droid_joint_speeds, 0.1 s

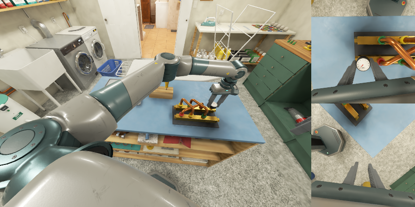R joints 106 60 -99 106 -81 93 -14, 569 -379 234, 0 0 -100, 86 -50 0, 36. L joints 87 -2 -95 59 -91 84 -88, 689 -91 90, 0 -1 -100, -51 86 0, 49. Torso joints 777. Base. Head 28 49. Camera 124 33 618, 57 31 -76, 48 -88 0

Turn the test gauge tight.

[0.00, 0.00, 0.00, 0.00, 0.00, 0.00, 0.00, 0.72, 0.01, 0.00, -0.02, 0.02, -0.02, -0.01, -2.08, 0.69, 0.000, 0.000, 0.000, 0.00, 0.00, 0.00]
